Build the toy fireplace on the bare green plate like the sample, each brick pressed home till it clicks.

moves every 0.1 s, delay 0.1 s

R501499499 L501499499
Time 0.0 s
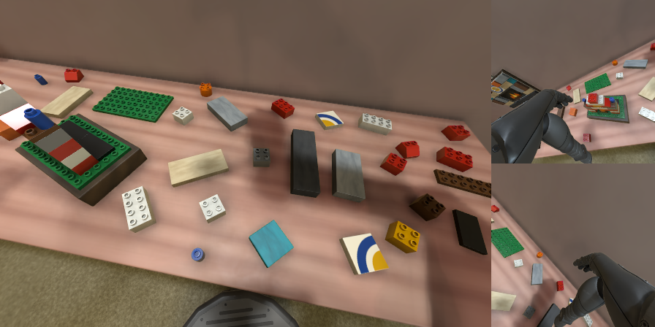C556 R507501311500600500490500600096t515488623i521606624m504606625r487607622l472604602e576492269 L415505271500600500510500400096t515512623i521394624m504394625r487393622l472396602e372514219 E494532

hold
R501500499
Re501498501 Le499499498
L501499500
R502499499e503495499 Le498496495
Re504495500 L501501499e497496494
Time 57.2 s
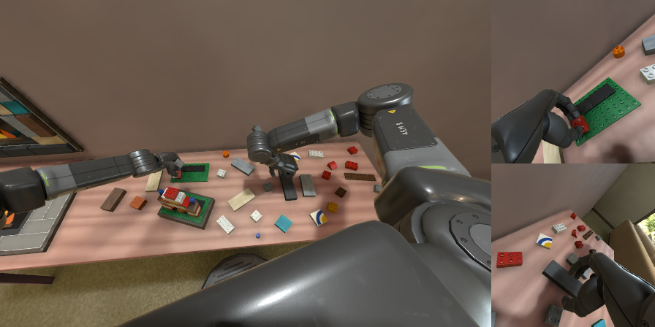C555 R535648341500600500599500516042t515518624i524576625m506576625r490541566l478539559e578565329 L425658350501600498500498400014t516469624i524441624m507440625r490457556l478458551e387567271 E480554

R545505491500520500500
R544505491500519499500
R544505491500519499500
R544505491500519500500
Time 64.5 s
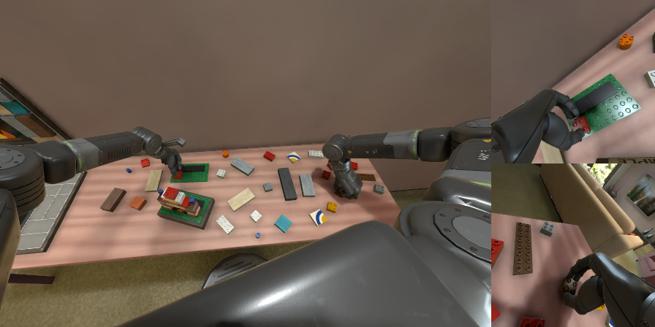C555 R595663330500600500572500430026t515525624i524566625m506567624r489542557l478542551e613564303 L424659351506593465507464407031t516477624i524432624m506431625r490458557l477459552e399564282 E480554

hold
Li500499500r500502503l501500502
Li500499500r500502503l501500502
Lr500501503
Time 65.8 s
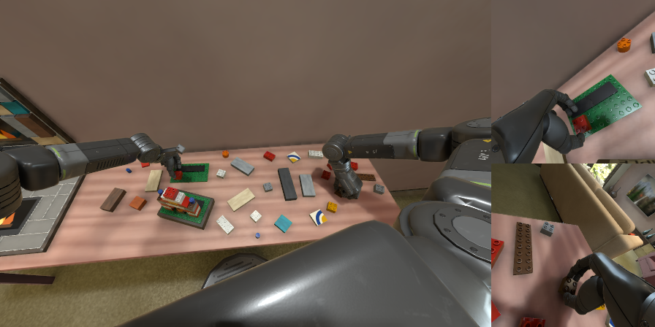C555 R595663330500600500572500430026t515525624i524566625m506567625r489542557l478542551e613564302 L424657350502598480507480402043t515482624i524425625m507425625r490460566l479460559e392561277 E480554

Rt503520494i499489497m499491497r500501499l500500499 L501497495513502501500e488508488
L501498497507501501500e493506492
L500499499503500500500
L499499499501500500500
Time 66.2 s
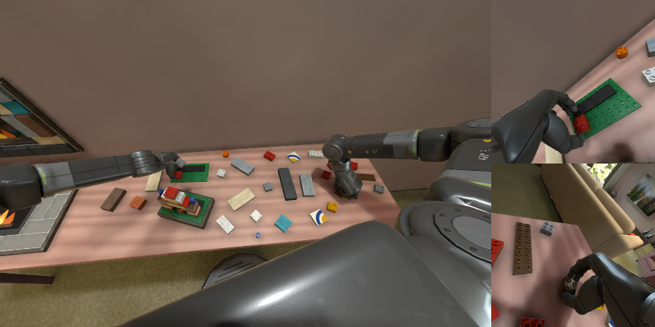C555 R596662330500600500572500430026t515525624i524566625m506567625r490543556l478542551e613564303 L425656349500600499504499400043t515482624i524425625m507425625r490460566l479460559e386564272 E480554

hold
L499499499
L499499499
L500501498500503500500
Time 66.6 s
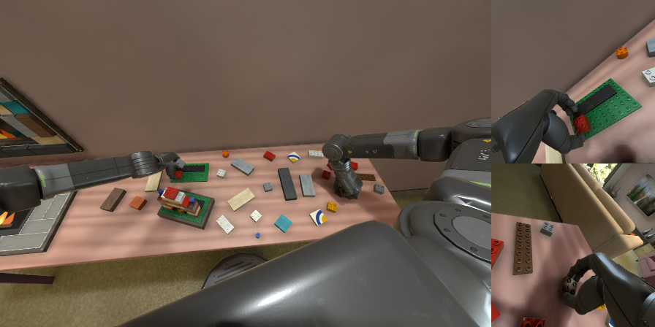C555 R595662330500600500572500430026t515525624i524566625m506567625r490543556l478542551e613564303 L425656349500600500504500400043t515482624i524425625m507425625r490460566l479460559e386564271 E480554

L501504497500505500500t500498500i500502500m500502500
L500507497500504500500t500495500i500505500m500504500
L500508498
L500506499500501500500t500496500i500505500m500504500
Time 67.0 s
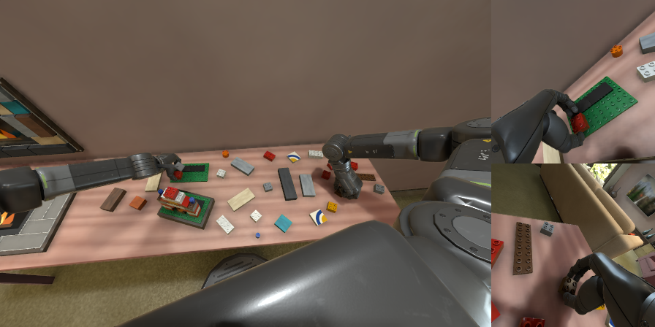C555 R595662330500600500572500430026t515525624i524566625m506567625r490543556l478542551e613564303 L425659348500600500499500400037t515479624i524428625m506428625r490460566l479460559e386565271 E480554

L500503500t500497500i500505500m500504500
Lt500497500i500505500m500504500
Lt500497500i500505500m500504500
Lt500501500i500501500m500499500
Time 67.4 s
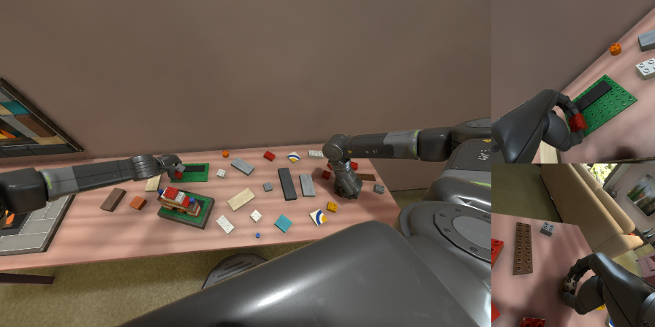C555 R595662330500600500572500430026t515525624i524566625m506567625r490543556l478542551e613564303 L425660348500600500499500400030t515477624i524433626m507432625r490460566l479460559e387566271 E480554

Lt501492498i499503499m500502499r500500499l500500499
Lt501483496i499507498m499506498r500500497l500500497
L499497499501498500500t502478494i498510497m499509497
L498495501501495500500t502480495r500500497l501500498
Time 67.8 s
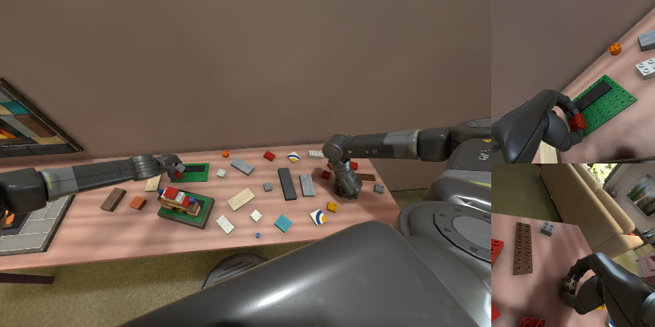C555 R595662330500600500572500430026t515525624i524566625m506567625r490543556l478542551e613564303 L425660348499600500499500400027t515475624i524433625m506432625r490460564l478460557e387566271 E480554

L498496502500494499500i499512497m500510497r500500497l501499498
L498498502500495500500l501499498
L499499500500497500500r500500497l500500498
Ll500500498
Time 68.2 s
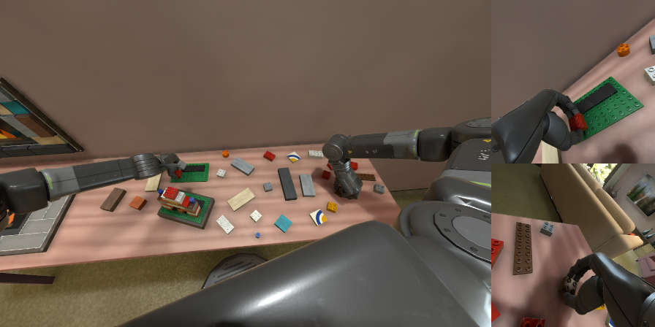C555 R595662330500600500572500430026t515525624i524566625m506567625r490543556l478542551e613564303 L425659349500600500506500400027t515475624i524434626m506433625r490460561l479459555e387567271 E480554

Lr500499497l500500498
hold
Ll500499498
hold
Rt501520494 Lr500499499
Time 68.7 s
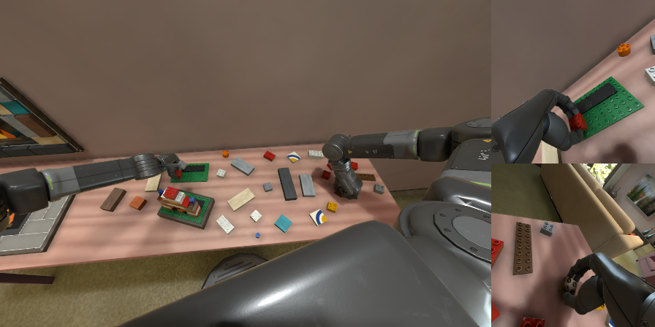C555 R595662330500600500572500430026t515525624i524566625m506567625r490543556l478542551e613564303 L425659349500600500507500400027t515475624i524434626m506433625r490459557l478459552e387567271 E480554

hold
hold
Lr499499499
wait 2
L499499501500499500500
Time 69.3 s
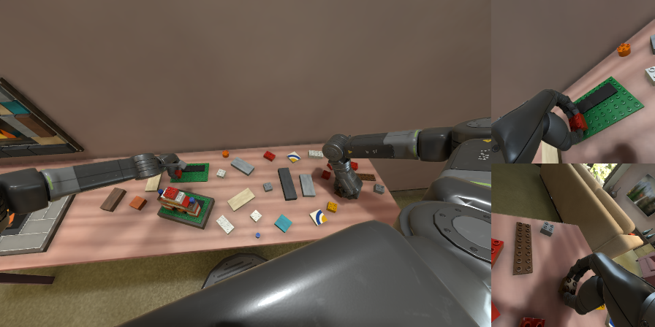C555 R595662330500600500572500430026t515525624i524566625m506567625r490543556l478542551e613564303 L425659349500600500507500400027t515475624i524434626m506433625r490458556l478459551e387567271 E480554

L499500502500498500500
L500502502
L500503501
L499503500
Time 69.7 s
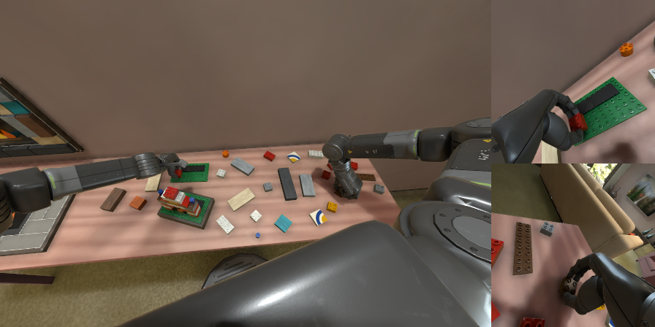C555 R595662330500600500572500430026t515525624i524566625m506567625r490543556l478542551e613564303 L424660350500600500508500400027t515475624i524434626m506433625r490458556l478458551e387568272 E480554

L499504499e503501503
L500506498
L499509498
L499511498
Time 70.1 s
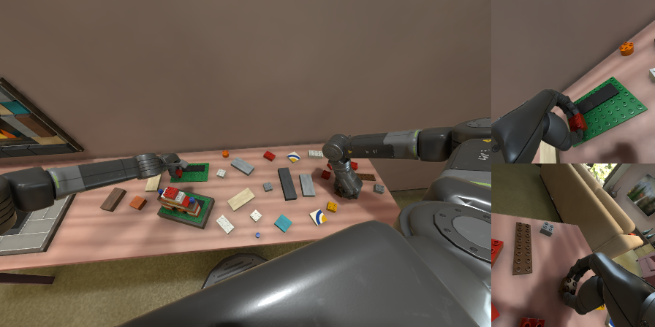C555 R595662330500600500572500430026t515525624i524566625m506567625r490543556l478542551e613564303 L424661351500600500508500400026t515475624i524434625m506433625r490458556l478458551e388568273 E480554

L499510498
L499509498
hold
hold
R498492501 L499504497t501489498i499505499m500504499
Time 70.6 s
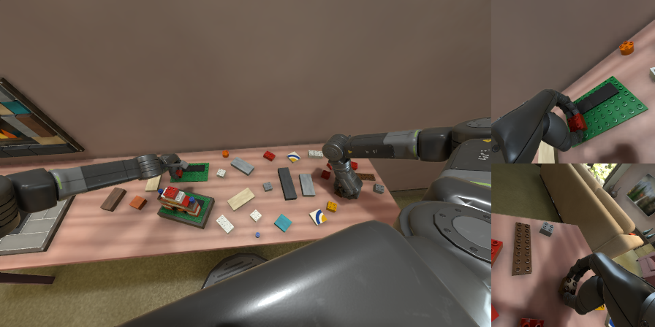C555 R595662330500600500572500430026t515525624i524566625m506567625r490543556l478542551e613564303 L424662351500600501508501400026t515476624i524435625m506434624r490458556l478458551e388569273 E480554

R497484501 L499499497t500499500i500499500m500500501
R491478501500497500500 L499499498t500501500m500499500
R482478501500493500500 L499498498t500502500i500499500m500499500
R470481502500487500500 L499495498t500502500i500498500m500498499
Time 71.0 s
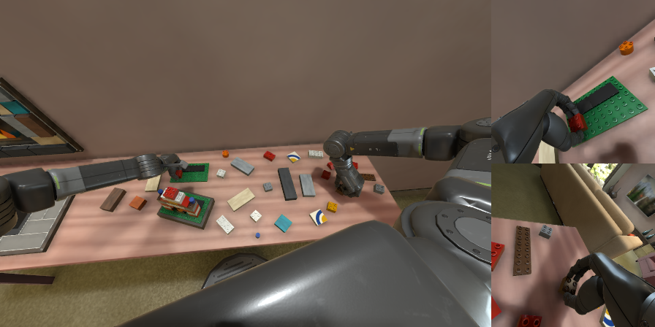C555 R594657330500600500573500431026t515525624i524566625m506567625r490543556l478542551e614562301 L424661350500600500508500400030t515478624i524434625m506433625r490458556l478458551e388569272 E480554

R459484504500483500500 L499491499t500502500i500497500m500498500
R453487505500481500500e479502524 L497488500502503500500t500505500i500492500m500493500r500500503l500500502
R452490505500481500500 L495487500503507501500t500503500r500501504l500501503
R452493505500480500500 L491488501505512502500r501503504l501503504
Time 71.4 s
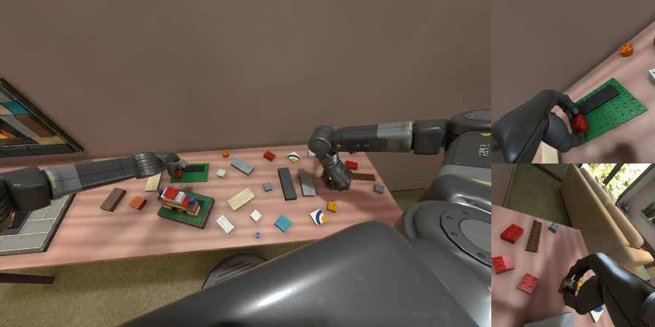C555 R578651332500600500586500450026t515525624i524566625m506567625r490543556l478542551e609563308 L424659350500600501507501400036t515480624i524429625m507429625r490458557l478458552e387567272 E480554

R452495505500480500500 L489489501506515502500r500501505l501502505
R452495505500480500500 L487490501507517502500m500499501r500500504l500500503
R452496505500480500500 L487491502507518503500r500500504l500499503
R452497505500480500500 L487494502507519504500r500500502l500500502
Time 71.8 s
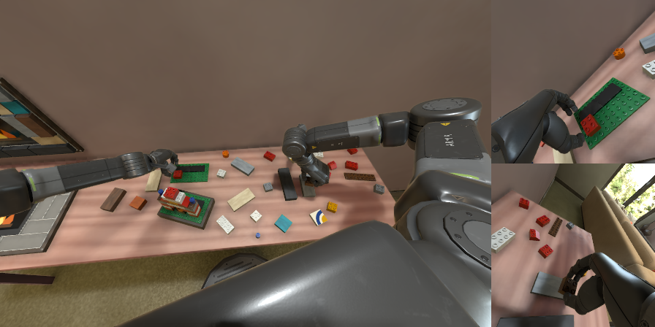C555 R559649335500600500597500477026t515525624i524566625m506567625r490543556l478542551e597565318 L420654352498600509486509401043t514482624i524425625m507425625r490459563l478461557e383564268 E480554

R452498505501480501500e462503521 L487495502507519505500r500500502
R453499505501480501500 L487496502506518505500
R452499505500480500500 L487496502506518506500l501500501
R453499505500480500500 L487496502506518506500
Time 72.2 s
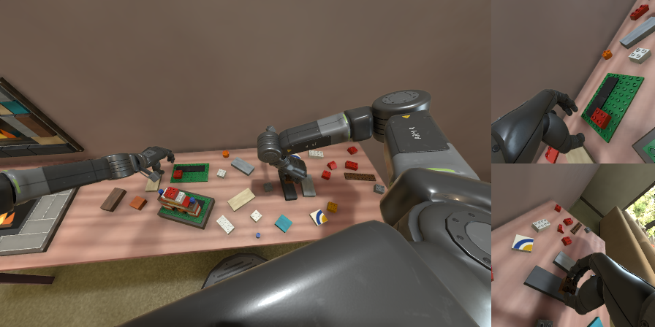C555 R538648337499600501600501506026t515525624i524566625m506567625r490543556l478542551e581567327 L415652353495598520459516410043t514482624i524425625m507424626r490460566l478461559e381561266 E480554

R453500505500480501500 L488498501506518506500
R452500505500480501500 L488498502506517507500
R452500505500480500500 L487499502506517508500
R452500505501480500500 L487498503506517508500
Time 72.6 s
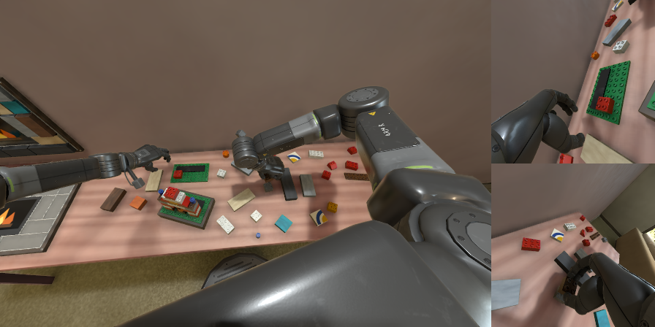C555 R518648339499600500594501535026t515525624i524566625m506567625r490543556l478542551e565568332 L409652355492595530436518425043t514482624i524425625m507424626r490459566l479461560e382559267 E480554

R453501505501480501500 L488499502506518508500
R453501505500480501500 L488499502505517509500
R454501505500480501500 L488499502505517510500e502506501
R454501505500480500500 L488498503505516510500e500510498
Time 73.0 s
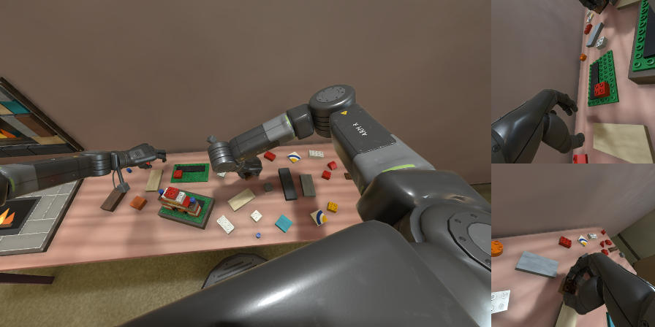C555 R498649342499600500580501561026t515525624i524566625m506567625r490543556l478542551e548569333 L404651356490591540417515446043t514482624i524425625m507424626r490459566l479461560e383559268 E480554

R454501505500480500500 L488500502505515510500e500512498
R452501506501480501500 L489499502505514509500
R454502506501480501500 L491499501504512508500
R454502506500480501500 L495499501502508506500
